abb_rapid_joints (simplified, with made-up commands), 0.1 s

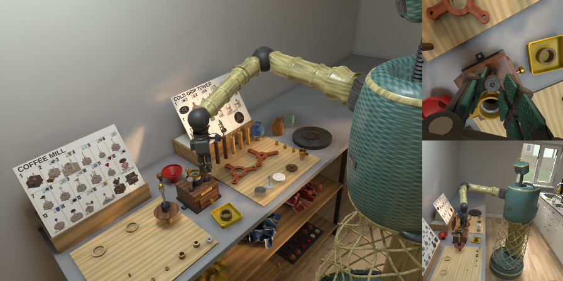R joints 100 56 72 111 -89 -78 -125, 697 -279 171, 0 0 -100, 2 100 0, 31. Torso joints 710. Base. Camera 585 813 968, 6 -85 -52, -99 0 -11
MoveAbsJ [99.5,56.1,71.6,110.5,-88.9,-78.5,-125.4], v10, fine, tool0;
g_MoveTo 31.2;
Set_torso [710.1];
Set_base [0.0,0.0,0.0];

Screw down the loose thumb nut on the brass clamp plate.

MoveAbsJ [99.2,56.1,71.9,110.4,-89.0,-78.6,-127.2], v20, fine, tool0;
